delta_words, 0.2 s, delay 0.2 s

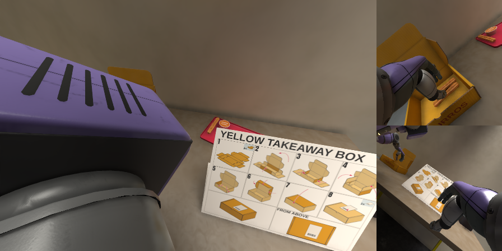R 279 396 -229, -1 79 62, -2 -62 79, 62, tips 15 8 124, 21 85 125, 4 86 125, -12 86 122. L -247 382 428, 10 97 22, -41 24 -88, 32, tips 15 -23 124, 21 -71 125, 4 -70 125, -12 -71 122. Base. Head 59 44. Camera 1293, 0 69 72, 100 0 0

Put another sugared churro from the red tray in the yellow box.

R right 0 open 1t500500500i500500500m499500500 L right 61 up 2 near 33 tipaway 4 cw 17 tipright 4 open 1t500500500i500500500m500500500r499500500 B500500500 E500500
